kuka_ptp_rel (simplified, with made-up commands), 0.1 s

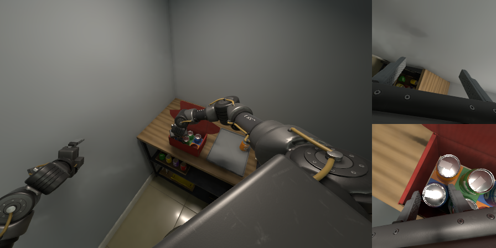R joints 67 28 -101 70 -46 -37 -35, 647 -293 92, 45 -17 -87, -36 -93 0, 57. L joints 28 29 -29 109 -32 -61 -49, 647 214 291, 82 -14 -55, 43 -46 77, 110. Torso joints 917. Base. Head -31 46. Camera 120 -41 814, 59 -36 -72, -51 -86 0

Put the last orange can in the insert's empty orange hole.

R: PTP_REL {A1 1.00, A2 1.03, A3 0.79, A4 2.31, A5 -2.28, A6 -0.51, A7 1.34}
R: GRIP(65.8)
L: PTP_REL {A1 0.02, A2 -0.02, A3 -0.02, A4 -0.05, A5 0.03, A6 0.01, A7 -0.03}
